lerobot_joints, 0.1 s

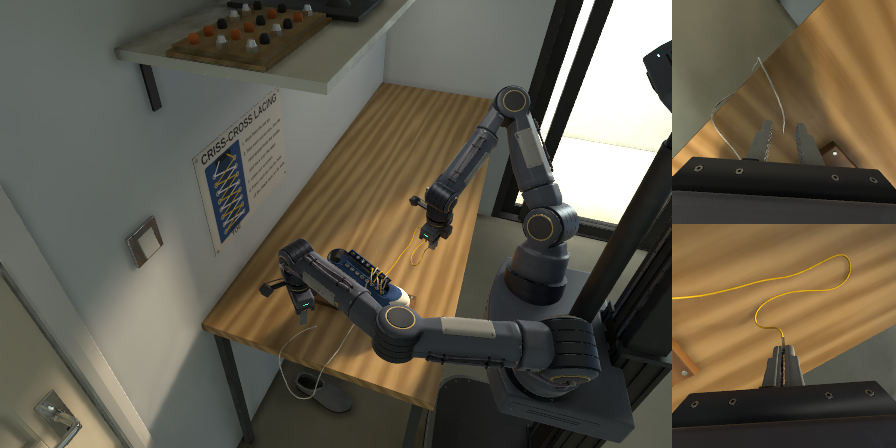R joints 35 35 48 126 -69 64 86, 351 -237 101, -1 -21 -98, -41 -89 20, 2. L joints 11 82 65 42 -84 89 67, 663 122 77, 0 1 -100, 61 -79 -1, 30. Torso joints 535. Base. Camera 363 818 1047, 21 -73 -65, -96 -28 0
{"right_j1.pos": 35.1, "right_j2.pos": 35.2, "right_j3.pos": 48.1, "right_j4.pos": 126.4, "right_j5.pos": -68.9, "right_j6.pos": 64.3, "right_j7.pos": 85.8, "right_grip.pos": 2, "left_j1.pos": 10.6, "left_j2.pos": 82.3, "left_j3.pos": 65.0, "left_j4.pos": 42.4, "left_j5.pos": -84.0, "left_j6.pos": 89.3, "left_j7.pos": 67.3, "left_grip.pos": 27, "t1.pos": 534.6, "forward.pos": 0.0, "left.pos": 0.0, "turn_left.pos": 0.0}

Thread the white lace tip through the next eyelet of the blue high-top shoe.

{"right_j1.pos": 25.7, "right_j2.pos": 43.8, "right_j3.pos": 42.5, "right_j4.pos": 128.4, "right_j5.pos": -75.9, "right_j6.pos": 65.3, "right_j7.pos": 105.9, "right_grip.pos": 3, "left_j1.pos": 10.6, "left_j2.pos": 82.3, "left_j3.pos": 65.0, "left_j4.pos": 42.4, "left_j5.pos": -84.0, "left_j6.pos": 89.3, "left_j7.pos": 67.3, "left_grip.pos": 27, "t1.pos": 534.4, "forward.pos": 0.0, "left.pos": 0.0, "turn_left.pos": 0.0}
